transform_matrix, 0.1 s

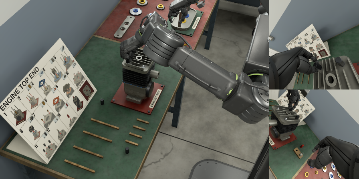R 454 -289 1072, 0 0 -100, 97 26 0, 15, tips 13 20 104, 13 59 105, 5 36 62, -8 34 55, -18 33 50. L 566 -16 1039, 3 2 -100, -90 -44 -3, 0, tips 6 -31 105, 20 -48 106, 6 -38 58, -8 -35 52, -18 -34 47. Base. Camera 150 930 1954, 26 -63 -73, -92 -38 1
right matrix: -0.258 0.966 0.000 0.454 0.966 0.258 0.003 -0.289 0.002 0.001 -1.000 1.072; gripper: 0.015; thumb: 0.013 0.020 0.104; index: 0.013 0.059 0.105; middle: 0.005 0.036 0.062; ring: -0.008 0.034 0.055; little: -0.018 0.033 0.050
left matrix: 0.439 -0.898 0.025 0.566 -0.899 -0.438 0.016 -0.016 -0.004 -0.030 -1.000 1.039; gripper: 0.000; thumb: 0.006 -0.031 0.105; index: 0.020 -0.048 0.106; middle: 0.006 -0.038 0.058; ring: -0.008 -0.035 0.052; little: -0.018 -0.034 0.047
base: 0.000 0.000 0.000

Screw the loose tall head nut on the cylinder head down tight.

right matrix: -0.258 0.966 -0.001 0.455 0.966 0.258 0.002 -0.289 0.003 0.000 -1.000 1.072; gripper: 0.014; thumb: 0.012 0.020 0.104; index: 0.012 0.058 0.105; middle: 0.005 0.037 0.062
left matrix: 0.438 -0.898 0.025 0.566 -0.899 -0.438 0.016 -0.015 -0.004 -0.029 -1.000 1.039; thumb: 0.002 -0.031 0.105; index: 0.024 -0.048 0.106; middle: 0.006 -0.038 0.057; ring: -0.008 -0.035 0.051
